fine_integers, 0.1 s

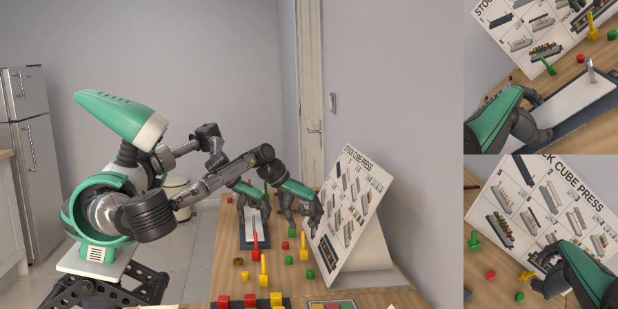R 610 -218 105, 0 0 -100, 100 9 0, 32, tips 15 23 124, 24 70 125, 6 70 125, -10 40 66, -21 39 59. L 484 20 30, -1 1 -100, -100 0 1, 48, tips 16 -14 125, 24 -77 125, 6 -77 125, -10 -43 56, -22 -42 51. Base. Camera 468 -1352 544, -3 98 -21, 100 1 -7
60994,-21803,10488,-21238,-23140,-58,3195,1521,2330,12443,2364,7026,12540,602,7024,12534,-999,4045,6587,-2094,3881,5937,48441,1956,3043,-22194,22153,204,4808,1582,-1427,12465,2404,-7731,12499,637,-7739,12477,-986,-4275,5595,-2188,-4214,5057,0,0,0

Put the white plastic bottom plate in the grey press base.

61012,-21803,10448,-21236,-23137,-53,3243,1534,2285,12459,2371,7019,12502,600,7043,12541,-1007,4059,6556,-2060,3877,5915,48453,1956,2905,-22205,22153,239,3331,1680,-3725,12064,2304,-6628,12399,637,-6738,12277,-997,-4297,5589,-2138,-4173,5082,-3,0,0
